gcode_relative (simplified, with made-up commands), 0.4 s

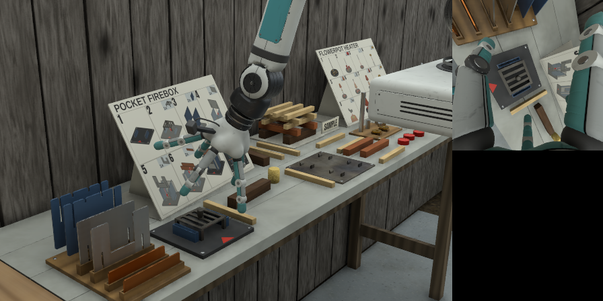R 491 317 140, 46 21 -86, 37 -93 -3, 158, tips 0 -91 146, 113 -37 129, 53 72 147, -53 73 147, -111 -36 130. Base. Camera -364 1114 596, 67 -67 -32, -71 -70 -1

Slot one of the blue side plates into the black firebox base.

G91 G1 X2.3 Y3.9 Z3.0 A0.0 B0.0 C0.0 S145.6
M100 (thumb) 0.0 14.5 0.5
M100 (middle) -5.5 -7.5 0.2
M100 (ring) 5.6 -7.5 0.2
M100 (little) -1.0 -1.0 0.0
